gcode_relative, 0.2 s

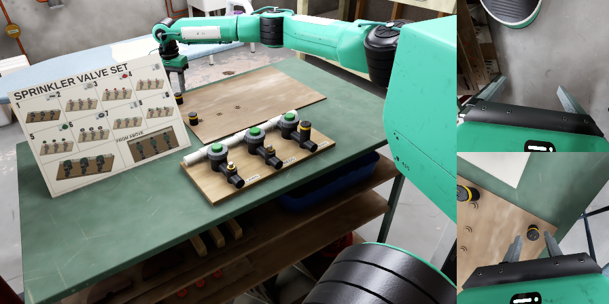R 512 -819 75, 1 1 -100, 79 -62 0, 48. L 500 285 240, 0 0 -100, 0 100 0, 110. Base. Camera 575 344 629, -16 -78 -61, -96 26 -8

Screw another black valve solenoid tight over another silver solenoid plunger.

T1 G91 G1 X-1.8 Y-2.1 Z-13.7
